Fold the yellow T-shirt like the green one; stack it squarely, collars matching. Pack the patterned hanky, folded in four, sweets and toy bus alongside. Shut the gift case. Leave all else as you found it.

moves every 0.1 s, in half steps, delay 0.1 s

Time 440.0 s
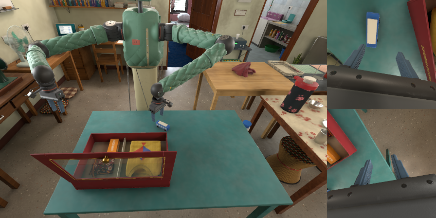C539 R359646418500600490403503525045e287596529 L502679445500600499441499419072e603571502

L536520526
L514508512500496500500
L501500504
hold
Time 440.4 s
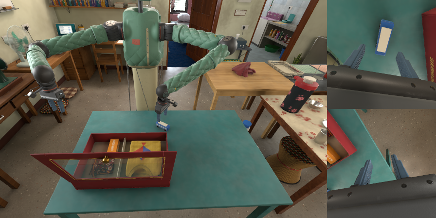C539 R359645418500600490403503525045e287596529 L506682448500600499445499416072e607572505

L500500500500500500496
L503514497500498500500
L504530494
L504538492502496499496
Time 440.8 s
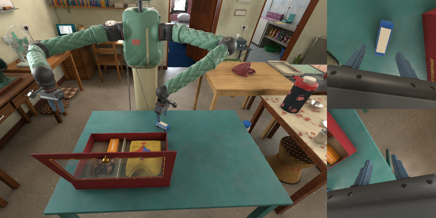C539 R359645418500600490403503525045e287596529 L506684447500600500446500416068e606573504

L504538492
L503536497500498500496e482526485
L503532501e483518487
Re510510486 L501528502498500501496e484522489
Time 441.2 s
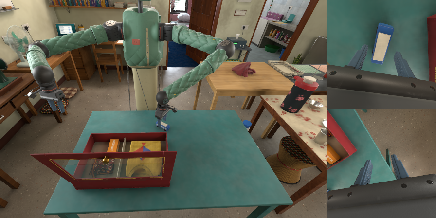C539 R359646418500600490403503525045e287596529 L507693446500600501447501415062e604578502

L503528501e486524490
L503530501500500500496
L501528502
L501516502500500500496
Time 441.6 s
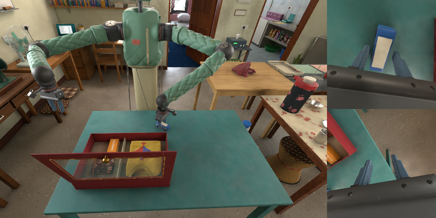C539 R359645418500600490403503525045e287597529 L507700446500600501447501415054e603582501

hold
hold
hold
L501498502500500500496
L501498502
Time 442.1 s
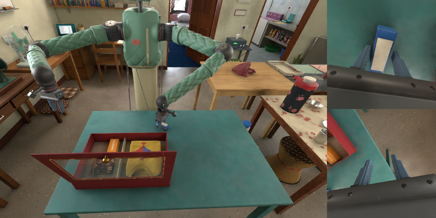C539 R359645418500600490403503525045e287597529 L507700446500600500447501415050e602582501

L501498502500500500496
hold
L503498501500500500496
hold
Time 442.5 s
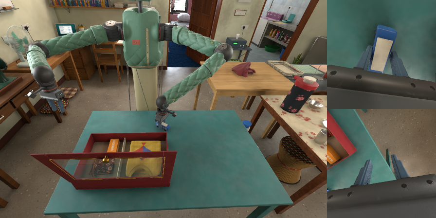C539 R359645418500600490403503525045e287597529 L507700446500600501447501415042e602582501

L503496503499500503496
L501496504
L501498502500500500496
hold
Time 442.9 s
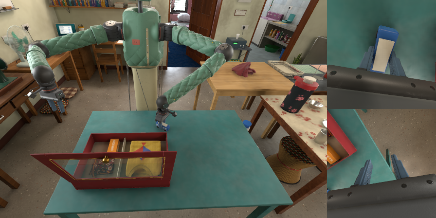C539 R359645418500600490403503525045e287597529 L507700446499600500447500415034e603582501

hold
hold
hold
L503494503
L503490503
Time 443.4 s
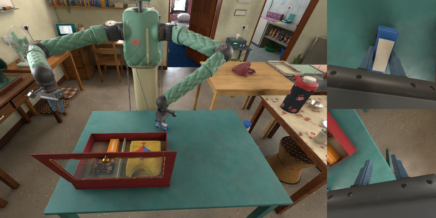C539 R359645418500600490403503525045e287597529 L507700446500600501447500415034e603582501

L503486503498500501500
L501484504
L501476502
L498466501
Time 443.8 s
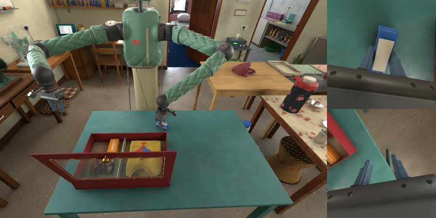C539 R359645418500600490403503525045e287597529 L507698446500600500447500415034e604581502

L497458499e491482492
L497460499
L498474501
hold
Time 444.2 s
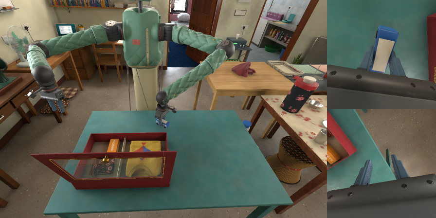C539 R359645418500600490403503525045e287597529 L506691446500600500447500415034e604577502

hold
hold
hold
L496478499500504500500
L489456497500506500500
